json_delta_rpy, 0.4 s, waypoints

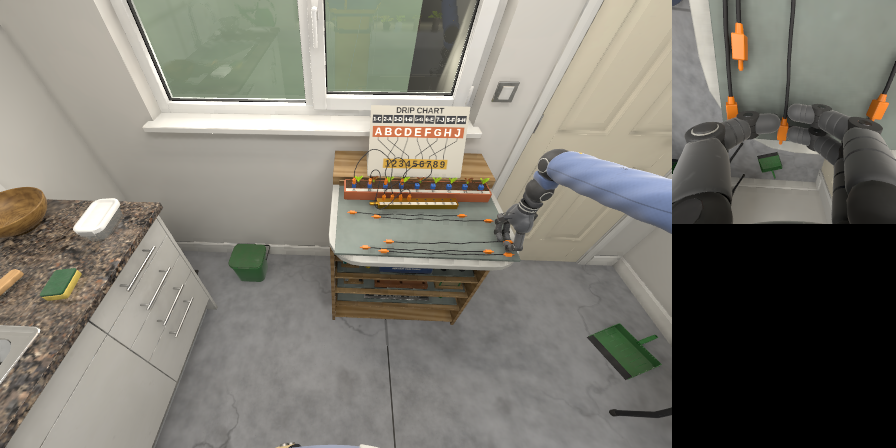R 852 -631 856, 1 0 -100, 100 1 1, 8, tips 0 -16 159, 15 14 160, -15 14 161. Base. Camera 138 -8 1711, 68 2 -73, 2 -100 -1

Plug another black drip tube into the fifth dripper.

{"arm": {"position": {"x": 0.2, "y": -0.3, "z": -0.1}, "grip": 0.04, "thumb": {"thumb_x": 0.0, "thumb_y": -2.0, "thumb_z": -1.0}, "index": {"index_x": 0.0, "index_y": -7.8, "index_z": 0.1}, "middle": {"middle_x": 0.0, "middle_y": 0.0, "middle_z": -1.0}}}
